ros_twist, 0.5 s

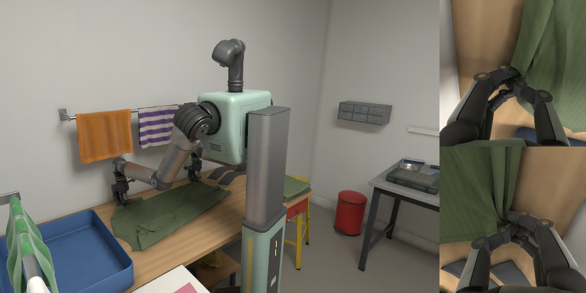R 555 -269 801, 4 0 -100, 100 -1 4, 0, tips 0 -1 140, 23 0 142, 0 15 147, -23 -1 142. L 652 213 809, 8 0 -100, -100 0 -8, 0, tips 0 -2 139, 23 3 141, 0 -15 148, -23 5 141. Base. Camera -576 908 1550, 59 -75 -30, -79 -62 1

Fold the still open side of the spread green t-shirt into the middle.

right_twist: {linear: {x: -0.017, y: -0.005, z: 0.039}, angular: {x: 0.00, y: 0.00, z: 0.00}}
right_gripper: {position: 0.000}
right_thumb: {thumb_x: 0.000, thumb_y: 0.000, thumb_z: 0.000}
right_index: {index_x: 0.000, index_y: 0.000, index_z: 0.000}
right_middle: {middle_x: 0.000, middle_y: 0.000, middle_z: 0.000}
right_ring: {ring_x: 0.000, ring_y: 0.000, ring_z: 0.000}
left_twist: {linear: {x: -0.067, y: -0.003, z: 0.080}, angular: {x: 0.01, y: -0.17, z: 0.00}}
left_gripper: {position: 0.000}
left_thumb: {thumb_x: 0.000, thumb_y: -0.002, thumb_z: 0.001}
left_index: {index_x: 0.000, index_y: 0.002, index_z: 0.000}
left_middle: {middle_x: 0.000, middle_y: 0.000, middle_z: 0.000}
left_ring: {ring_x: 0.000, ring_y: 0.000, ring_z: 0.000}
cmd_vel: {linear: {x: 0.000, y: 0.000}, angular: {z: 0.000}}
